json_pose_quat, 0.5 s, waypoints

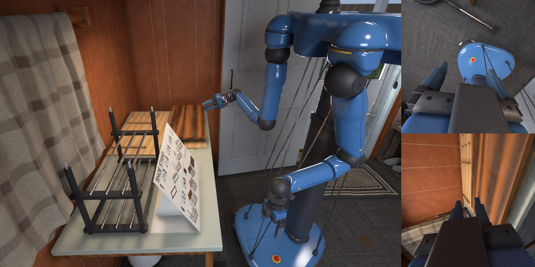R 355 -555 949, 92 -15 -36, -38 -10 -92, 31. L 232 231 713, 0 0 -100, 10 -100 0, 94. Base. Camera 651 804 1549, -17 -85 -50, -98 19 -1
{"right": {"position": [0.355, -0.555, 0.949], "rotation": [0.327, -0.584, 0.584, -0.459], "gripper": 0.031}, "left": {"position": [0.232, 0.231, 0.713], "rotation": [0.000, 0.999, 0.049, -0.001], "gripper": 0.094}, "base": [0.000, 0.000, 0.000]}

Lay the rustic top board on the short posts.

{"right": {"position": [0.304, -0.603, 0.824], "rotation": [0.453, -0.455, 0.542, -0.543]}}
